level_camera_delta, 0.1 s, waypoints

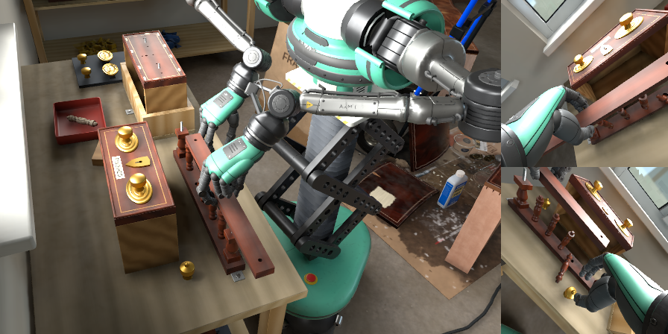R -37 686 877, -3 100 3, -81 -1 -59, 35, tips 15 22 125, 24 71 126, 6 72 126, -10 40 66, -21 39 60. L -18 622 640, 0 100 -2, 92 1 39, 29, tips 15 -24 124, 24 -68 125, 7 -68 126, -10 -43 56, -22 -42 51. Camera 773, 4 65 76, 100 -6 0

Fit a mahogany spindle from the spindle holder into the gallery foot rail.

R495502480507436509489t501509498i499494499m500495499r500500499l500500499 L523501448502501501486t502479494i499509498m499510496r500500500l500500500
